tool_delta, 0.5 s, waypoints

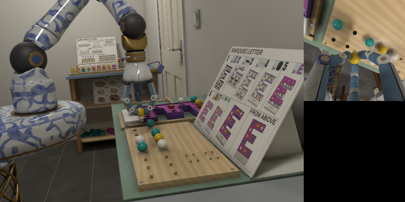R -51 219 891, 1 100 0, 14 0 -99, 19, tips 0 -16 146, 16 9 145, -16 10 146. Base. Camera 304, -2 21 98, 100 7 0

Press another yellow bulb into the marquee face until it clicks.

R558377498500500500485t500517491i480489488m520487487
